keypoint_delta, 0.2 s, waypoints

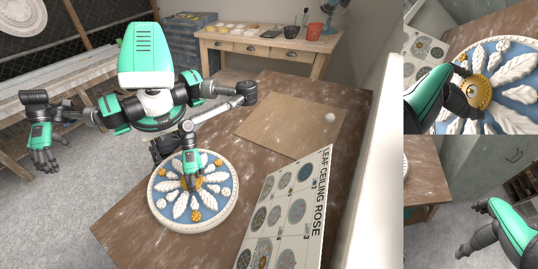R -566 466 437, 1 100 2, 10 2 -99, 96, tips 15 -12 123, 21 106 124, 4 107 126, -12 107 121, -28 104 102. L -109 637 422, 0 100 -2, -13 2 99, 88, tips 14 4 124, 24 -99 126, 6 -98 125, -10 -42 56, -22 -42 51. Base. Camera 1486, -7 68 73, 99 10 0

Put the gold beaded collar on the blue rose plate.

R500500500t500500500i500500500m500500500r500500500l500499500 L500502500502499486498500515t501484501i499505501m500507500r500500500l500500500 B500500500
